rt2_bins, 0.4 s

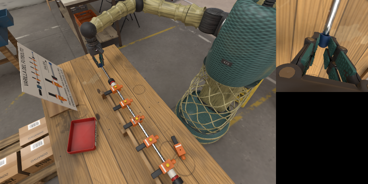R 704 -595 93, 0 0 -100, 98 -19 0, 20. Base. Camera 983 158 734, -38 -48 -79, -75 66 -4

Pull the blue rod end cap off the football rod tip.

0 137 74 121 128 128 128 255 128 128 128
